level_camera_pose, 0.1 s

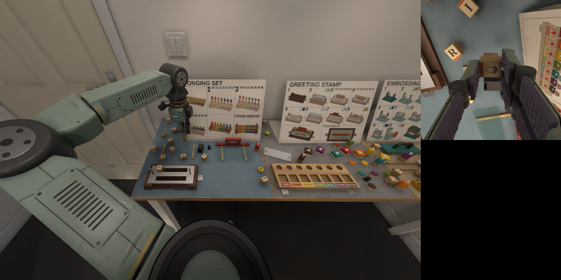R -117 424 457, 0 100 1, 22 -1 98, 23. Base. Head 0 46. Camera 539, 0 72 70, 100 0 0
R471606364500600501522499598023 B500500500 E500500

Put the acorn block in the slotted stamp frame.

R472602351500600500512500599019
